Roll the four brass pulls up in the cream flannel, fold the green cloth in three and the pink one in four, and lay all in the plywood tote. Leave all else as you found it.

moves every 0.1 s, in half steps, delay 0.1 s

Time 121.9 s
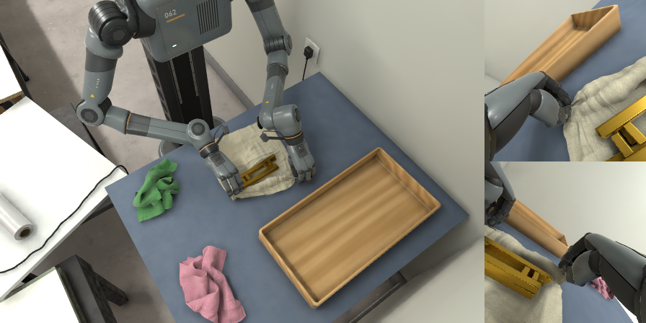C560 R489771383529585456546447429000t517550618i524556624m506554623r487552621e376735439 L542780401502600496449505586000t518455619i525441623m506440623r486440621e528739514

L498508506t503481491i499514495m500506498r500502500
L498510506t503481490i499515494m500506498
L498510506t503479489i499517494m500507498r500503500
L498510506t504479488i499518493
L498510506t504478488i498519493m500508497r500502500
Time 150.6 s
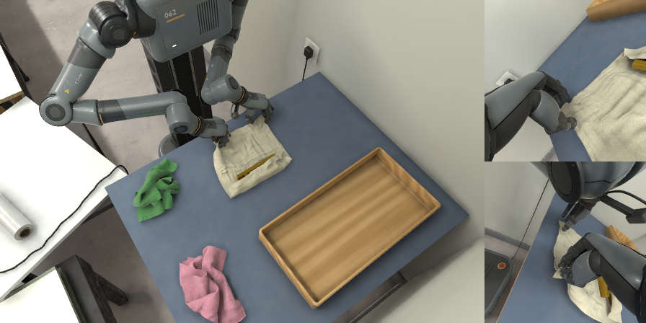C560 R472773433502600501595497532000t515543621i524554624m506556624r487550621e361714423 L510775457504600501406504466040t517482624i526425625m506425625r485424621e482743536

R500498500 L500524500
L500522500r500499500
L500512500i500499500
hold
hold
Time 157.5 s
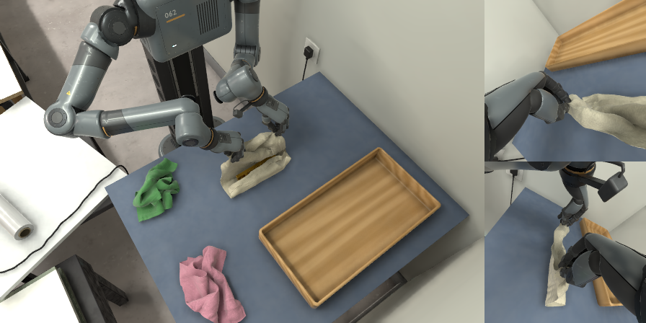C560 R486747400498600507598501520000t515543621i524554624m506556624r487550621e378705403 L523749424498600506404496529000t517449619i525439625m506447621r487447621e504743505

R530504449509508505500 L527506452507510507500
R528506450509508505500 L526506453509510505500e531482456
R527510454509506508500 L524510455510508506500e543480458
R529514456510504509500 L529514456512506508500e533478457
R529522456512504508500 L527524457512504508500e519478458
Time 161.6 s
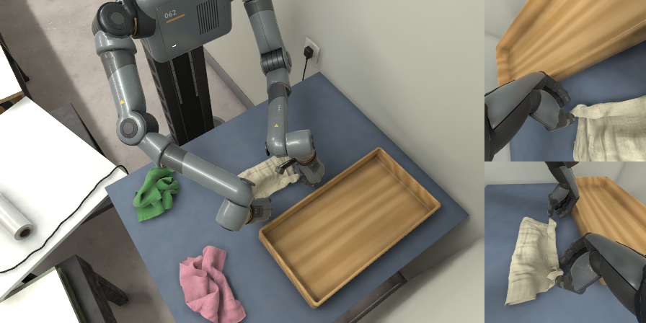C560 R502768369477587543597523504027t517525623i525568624m506569624r485569621e420708399 L546769397480590538423461551024t517473624i525433625m506433625r486432621e526727481

R499476504479514497500t500492500i501508500m500507500r499507500 L524478518480514498500t500507500i501493500m500494500r499494500e533518550
R497478503479514497500t500498500i500502500m500502500r500502500 L524478516481514497500t500502500i500499500m500499500r500499500e523518550
R497480503481514497500t500493500i501507500m500506500r499507500 L522480517481514497500t500506500i501494500m500494500r500495500
R499484504481514497500t500498500i500502500m500502500r500502500 L524484518481514497500t500501500i500499500m500499500r500499500
R499486507481516497500t500493500i501507500m500507500r499507500 L524488521484514497500t500505500i500496500m500496500r500496500
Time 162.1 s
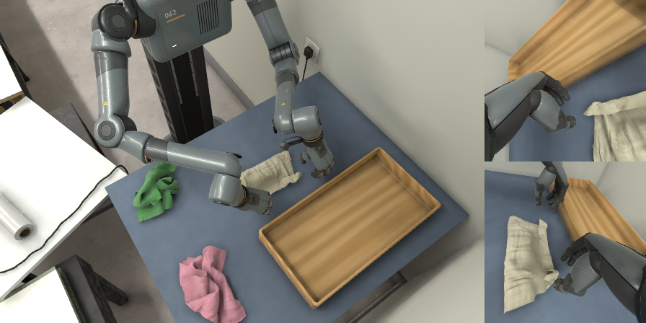C560 R501763370485595527597520486042t517517623i526576624m506576625r485577621e406710399 L552764402487596523431475567036t517479624i526426625m506427625r485427621e533731495

R498486511484520497500t500498500i500502500m500502500r500502500 L523490526487516497500t500501500i500499500m500499500r500499500
R497488519486520495500t500493500i501506500m500507500r499507500 L520492529488516495500t500504500i500497500m500496500r500496500
R496490523487520494500t500498500i500501500m500501500r500501500 L516492533488516495500t500501500i500499500m500499500r500499500
R495490530487520494500t500493500i501507500m500506500r499506500 L516492539487516497500t500503500i500497500m500497500r500497500
R494490534486520495500t500498500i500502500m500501500r500501500 L515494543489516498500i500498500m500499500
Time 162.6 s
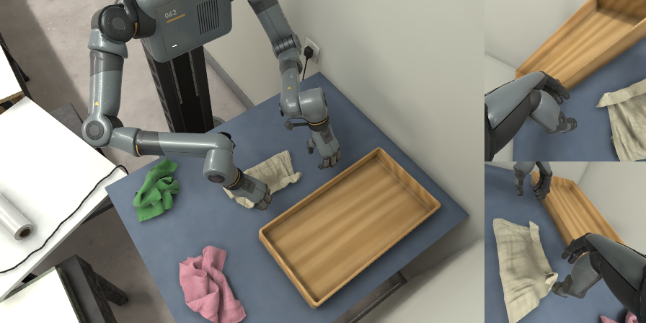C560 R501760374493598516593513467053t517512623i527581624m506582625r484582621e398712401 L557761409494599514440485579042t516482624i526424625m506424625r485424621e535734506

R495492539487520497500t500493500i501507500m500507500r499506500 L514494545490516496500t500503500i500497500m500497500r500497500
R495494541487520497500t500498500i500501500m500502500r500502500 L513494546488516495500i500499500m500499500r500499500
R495496541487520497500t500493500i501506500m500507500r499507500 L510496546490514496500t500502500i500498500m500498500r500498500
R498496538488518495500t500498500i500501500m500502500r500502500 L508498542491514498500t500502500
R498498530490512496500t500495500i500505500m500505500r500505500 L508498534491510498500
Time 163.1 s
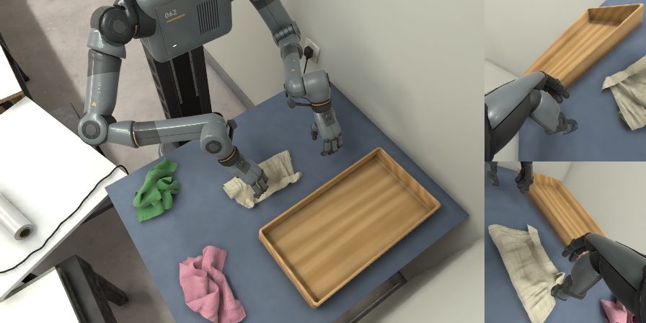C560 R500758385499600503585502447068t517504624i527589625m506589625r484589621e391719409 L561760422499600503454497589048t516486624i526421625m506421625r485421621e536736527

R500500521494508498500 L506500524496506499500
R499500510 L503500511499504499500
R499500501
R499500499499500501500
R500500500
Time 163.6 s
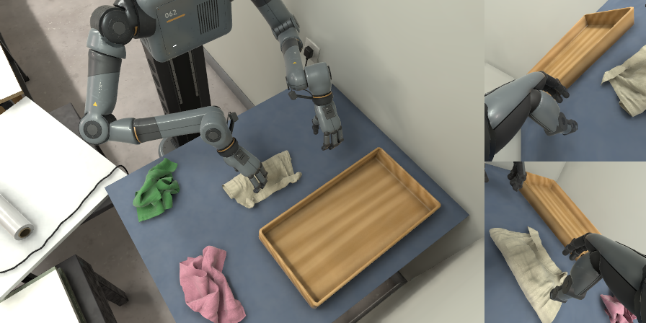C560 R499758388500600500583500444074t516502624i528592625m506592625r483592621e390721410 L562760425500600500457500590049t516486624i527421625m506420625r484420621e536735532

R501500501500500500500
R499500499 L497502500t500501500i500499500m500498500r500499500
R487500491500494500500 L486502495
R472500483500488500500t500502500i500498500m500498500r500499500 L471502490500498500500t501502500i500498500m500498500r500498500
R456502474500482500500t500505500i500497500m500499500r500498500 L455500484t501503500i500497500m500498500r500497500
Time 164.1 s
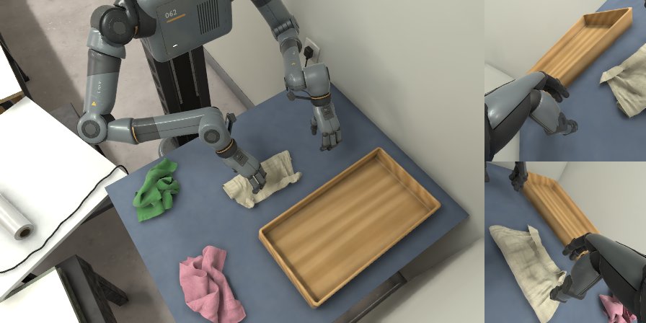C560 R497758386500600500585500447073t517502624i528591625m506592625r483592621e387719410 L559760424500600500456500590052t516487624i527420625m506419625r484419621e535736531

R444504469501476499500t500502500m500498500r500499500 L441502479500496500500
R440504465501474499500t500504500i500497500r500497500 L433504476t500503500i500496500m500497500r500496500
R440504465500476500500t501510500i500494500m500496499r500496500 L432504474499498501500i500498500r500498500
R443506465500476500500t500501500i500499500m500499500 L433504473499496501500t500504500i500497500m500496500r500497500
R444506466501476501500t500506500i500496500m500497500r500497500 L433506470r500498500e483508468
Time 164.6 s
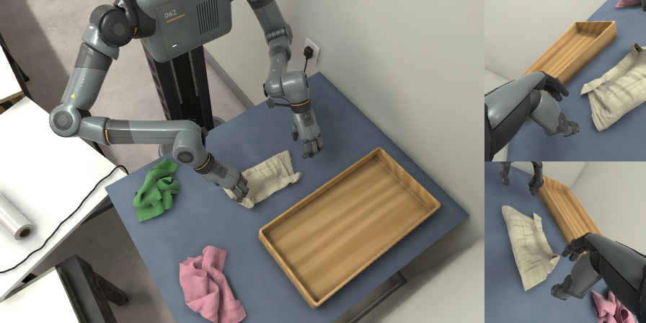C560 R481759377501600500595499469060t517510624i527585625m506588624r484588621e372708409 L541761417500600500453500588059t517491624i527415625m506415625r484415621e528740525

R444506466501478501500t500498500i500500501m500497500 L430506467500498500500t500503500i500497500m500497500r500497500
R446508468500478500500t499500500i500498500m500497500r500498500 L424506465500498500500t500503500i500497500m500497500r500497500
R444508469500476500500t500499500m500497500 L423506464i500497500r500497500
R444508469500476500500t500501500r500498500 L426506463500498500500t500503500i500497500m500497500r500497500
R446510468500478500500t500503500m500499500r500498500 L431510466
